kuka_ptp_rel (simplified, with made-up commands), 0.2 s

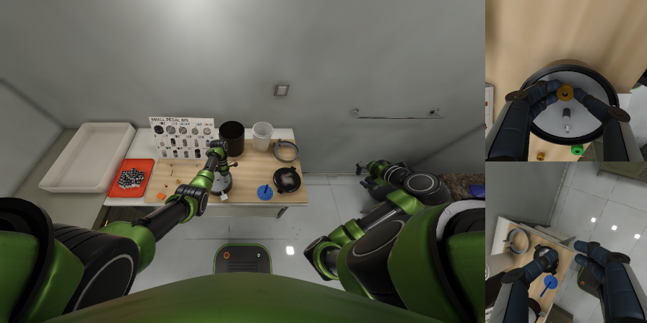R joints 56 4 130 50 -100 118, 404 -498 1216, 31 -15 -94, -87 -45 -22, 24, tips 0 -21 145, 12 20 146, -12 20 146. L joints -11 28 49 15 -112 25, 554 109 923, 5 1 -100, -97 -23 -5, 19, tips 0 19 144, 12 -16 146, -12 -18 147. Torso joints 830. Base. Head 0 58. Camera 104 -1 1821, 53 0 -85, 0 -100 0

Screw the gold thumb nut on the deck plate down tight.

R: PTP_REL {A1 -0.07, A2 0.00, A3 0.02, A4 -0.06, A5 0.02, A6 0.04}
R: GRIP(24.6)
L: PTP_REL {A1 1.23, A2 -1.73, A3 2.75, A4 6.76, A5 3.83, A6 13.41}
L: GRIP(22.9)
L: SET_thumb({thumb_x 0.0, thumb_y 2.8, thumb_z 0.3})
L: SET_index({index_x 0.0, index_y -2.8, index_z 0.2})
L: SET_middle({middle_x 0.0, middle_y -3.1, middle_z 0.4})
